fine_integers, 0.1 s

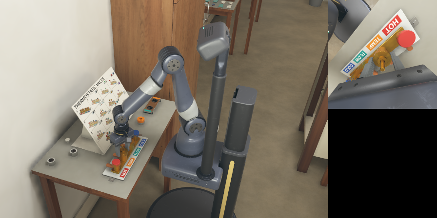R 349 189 69, 0 0 -100, 45 89 0, 47. Base. Camera -205 1280 1218, 25 -77 -59, -95 -32 3
34947,18936,6866,-7229,-30563,-76,4717,0,0,0

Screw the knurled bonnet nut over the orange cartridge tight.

34895,18916,6836,-14778,-27727,-62,3714,-16,-23,0
